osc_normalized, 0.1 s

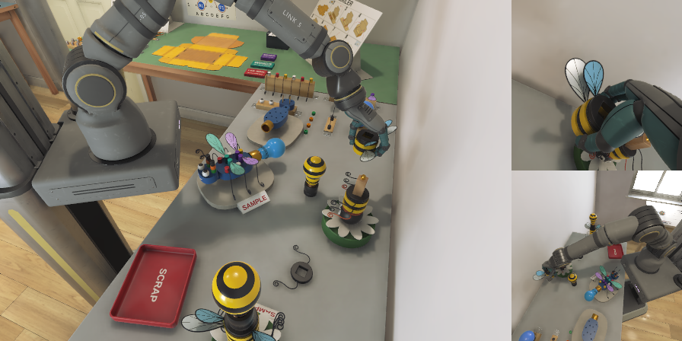R 612 -92 165, 6 7 -100, 66 -75 -1, 45, tips 13 11 105, 20 68 105, 6 68 105. Base. Camera 284 -567 594, 11 71 -70, 99 -16 -2

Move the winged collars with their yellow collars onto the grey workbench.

[0.042, 0.082, -0.074, -0.001, -0.005, -0.034, 0.26, 0.000, 0.000, 0.000, 0.000, 0.000, 0.000, 0.000, 0.000, 0.000, 0.000, 0.000, 0.000]
